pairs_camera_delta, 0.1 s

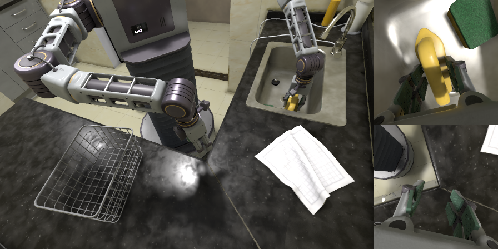R 41 60 640, 26 52 81, 52 63 -57, 59. L 536 -107 956, 14 61 78, -86 -32 40, 50. Camera 1408, -14 -60 -78

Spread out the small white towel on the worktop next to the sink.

R: position x=+0 y=+0 z=+0 | L: position x=-1 y=-5 z=-6 rotation rx=-0.1 ry=+0.1 rz=-0.1
